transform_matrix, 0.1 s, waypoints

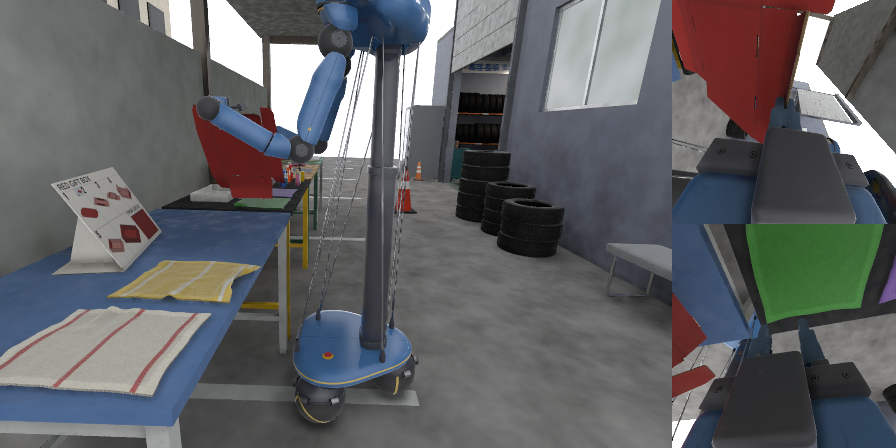R 440 -440 993, 0 -1 -100, 1 -100 1, 40. L 488 88 1274, 3 -100 -3, 0 -3 100, 2. Base. Camera 34 1502 1232, 2 -97 -26, -100 -3 3
right matrix: 1.000 0.006 -0.001 0.440 0.006 -1.000 -0.006 -0.440 -0.002 0.006 -1.000 0.993; gripper: 0.040
left matrix: 0.999 0.003 0.035 0.488 0.035 -0.033 -0.999 0.088 -0.002 0.999 -0.033 1.274; gripper: 0.002
base: 0.000 0.000 0.000

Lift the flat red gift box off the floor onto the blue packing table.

right matrix: 1.000 -0.006 0.009 0.439 -0.006 -1.000 -0.003 -0.440 0.009 0.003 -1.000 0.994
left matrix: 1.000 0.003 0.031 0.487 0.031 -0.044 -0.999 0.087 -0.001 0.999 -0.044 1.275; gripper: 0.000
base: 0.011 -0.004 0.040
